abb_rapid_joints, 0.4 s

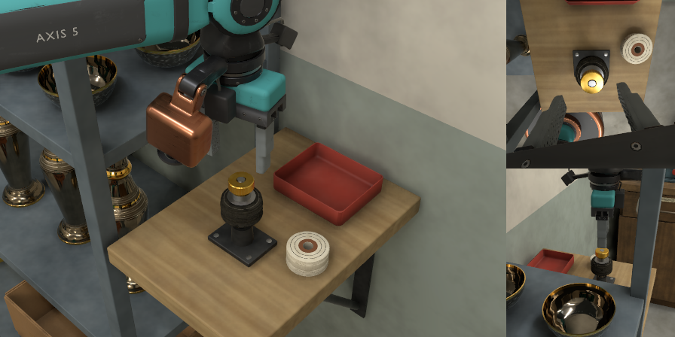R joints 17 0 93 0 86 148, 635 -180 161, 0 0 -100, 25 -97 0, 63. Camera 161 -681 708, 54 54 -64, 70 -71 -1
MoveAbsJ [17.3,0.3,93.1,-0.1,86.2,148.2], vmax, fine, tool0;
g_MoveTo 63.0;

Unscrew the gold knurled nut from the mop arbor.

MoveAbsJ [17.4,0.7,93.5,-0.2,85.5,165.7], vmax, fine, tool0;
g_MoveTo 60.0;
